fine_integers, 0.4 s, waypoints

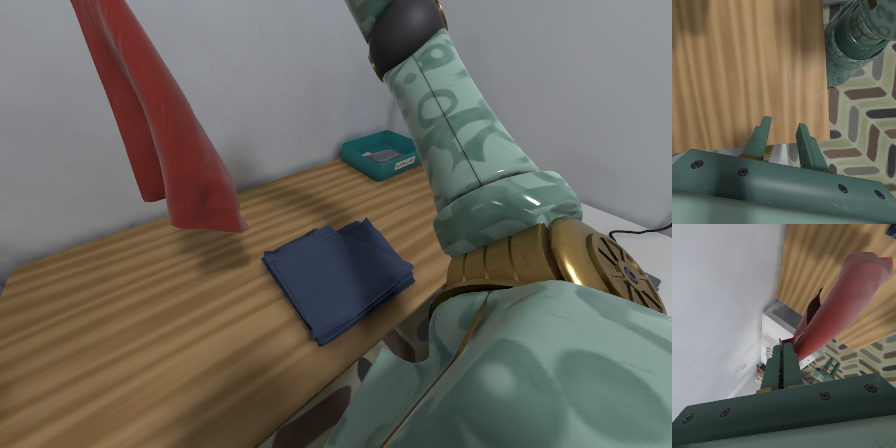R 582 -203 1320, 52 49 -70, -74 -17 -66, 2. L 491 208 1033, -6 -25 -97, -82 56 -9, 35. Base. Head -52 42. Camera 170 -66 1261, 46 -58 -67, -79 -62 0
58180,-20303,131988,-19408,13407,-2024,243,49117,20788,103261,13663,-26251,2871,3523,0,0,0,-9058,7338

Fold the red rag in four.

58191,-20288,131998,-19396,13413,-2017,313,49104,20784,103272,13662,-26254,2871,3575,-515,4879,-247,-9051,7339
